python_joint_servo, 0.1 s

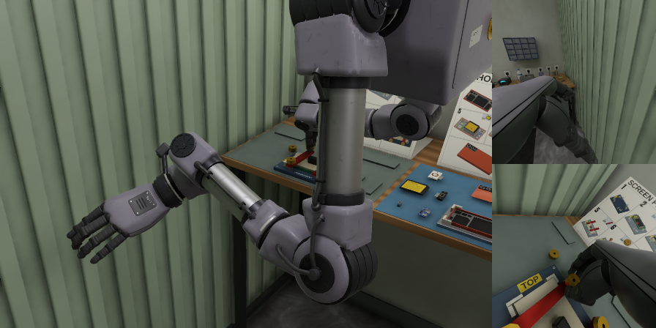R joints 3 10 77 -24 -65 73, 453 -440 915, 1 1 -100, 43 -90 -1, 19, tips 14 30 124, 22 64 125, 5 64 125, -12 43 55, -28 40 51. L joints -17 15 126 140 76 -78, 414 365 1063, 59 18 -78, -6 -96 -26, 96, tips 15 12 123, 26 -105 124, 5 -106 125, -16 -106 122, -40 -102 103. Torso joints 671. Base. Camera -290 846 1630, 54 -70 -47, -79 -61 -1
right.servo_j([0.057, 0.183, 1.338, -0.428, -1.134, 1.276])
right.gripper.move(0.019)
right.move_thumb(0.014, 0.030, 0.124)
right.move_index(0.022, 0.064, 0.125)
right.move_middle(0.005, 0.064, 0.125)
right.move_ring(-0.012, 0.043, 0.055)
right.move_little(-0.028, 0.040, 0.051)
left.servo_j([-0.303, 0.255, 2.190, 2.446, 1.332, -1.369])
left.gripper.move(0.096)
left.move_thumb(0.015, 0.012, 0.123)
left.move_index(0.026, -0.105, 0.124)
left.move_middle(0.005, -0.106, 0.125)
left.move_ring(-0.016, -0.106, 0.122)
left.move_little(-0.040, -0.102, 0.103)
torso.move(0.671)
base.move(0.000, 0.000, 0.000)

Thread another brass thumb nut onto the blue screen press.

right.servo_j([0.203, 0.132, 1.162, -0.519, -1.380, 1.656])
right.gripper.move(0.004)
right.move_thumb(0.017, 0.047, 0.119)
right.move_index(0.021, 0.056, 0.122)
right.move_middle(0.005, 0.056, 0.122)
right.move_ring(-0.012, 0.043, 0.056)
right.move_little(-0.027, 0.039, 0.052)
left.servo_j([-0.302, 0.256, 2.190, 2.448, 1.332, -1.369])
